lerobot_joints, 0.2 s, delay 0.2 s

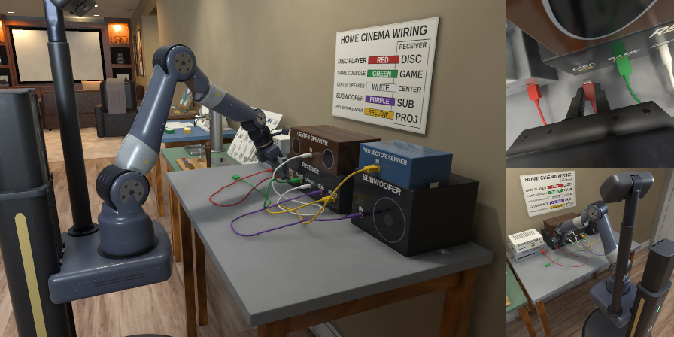R joints -18 34 84 -14 37 28, 600 143 51, 45 -1 -89, -1 -100 0, 20. Torso joints 378. Base. Camera 31 -1000 420, 36 89 -26, 93 -38 -1
{"j1.pos": -18.2, "j2.pos": 33.7, "j3.pos": 83.9, "j4.pos": -14.0, "j5.pos": 37.4, "j6.pos": 28.0, "grip.pos": 18, "t1.pos": 377.7, "forward.pos": 0.0, "left.pos": 0.0, "turn_left.pos": 0.0}

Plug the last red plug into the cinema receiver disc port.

{"j1.pos": -17.0, "j2.pos": 36.7, "j3.pos": 79.2, "j4.pos": -13.2, "j5.pos": 38.6, "j6.pos": 26.0, "grip.pos": 0, "t1.pos": 377.7, "forward.pos": 0.2, "left.pos": 0.0, "turn_left.pos": 0.0}
